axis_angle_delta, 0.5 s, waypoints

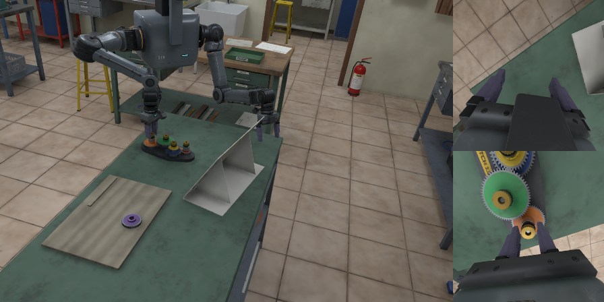R 387 -236 87, 0 0 -100, 53 -85 0, 36. L 609 311 76, 34 0 -94, 0 -100 0, 94. Base. Camera 1925 -735 1031, -72 44 -54, 47 88 8

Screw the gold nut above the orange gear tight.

right position: 0.0 0.0 0.0; rotation: 0.00 0.00 1.00 67.6
left position: 0.0 0.0 0.1; rotation: 0.35 0.93 0.06 0.2
base: 0.0 0.0 0.0
